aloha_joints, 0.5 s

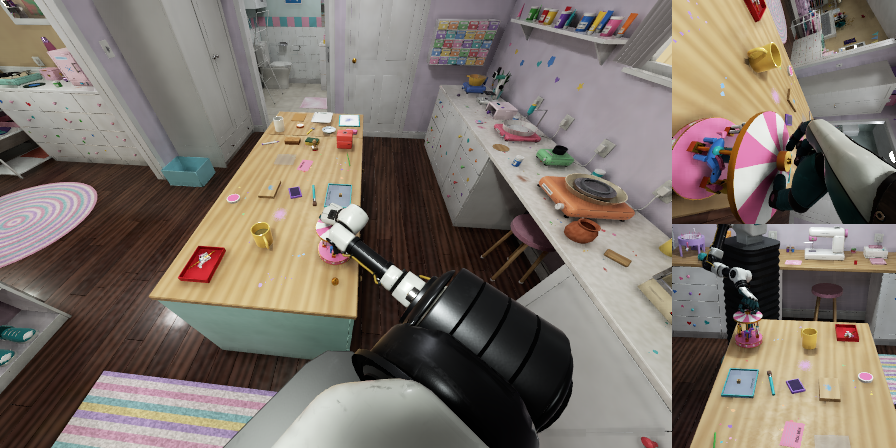R joints 0 32 96 10 -49 -20, 483 -474 171, 21 -54 -81, 95 32 3, 23, tips 16 21 107, 17 73 108, 6 44 67, -10 42 59, -22 41 53. Torso joints 458. Base. Head -44 47. Camera 48 -58 803, 50 -47 -73, -69 -72 0
[0.008, 0.551, 1.672, 0.174, -0.852, -0.353, 0.23, 0.016, 0.021, 0.107, 0.017, 0.073, 0.108, 0.006, 0.044, 0.067, -0.010, 0.042, 0.059, -0.022, 0.041, 0.053, 0.458, 0.000, 0.000, 0.000, -0.762, 0.813]

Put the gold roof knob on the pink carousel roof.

[0.005, 0.598, 1.747, 0.203, -0.922, -0.326, 0.40, 0.015, 0.010, 0.115, 0.015, 0.085, 0.117, 0.006, 0.044, 0.073, -0.010, 0.040, 0.064, -0.022, 0.039, 0.058, 0.458, 0.000, 0.000, 0.000, -0.761, 0.812]
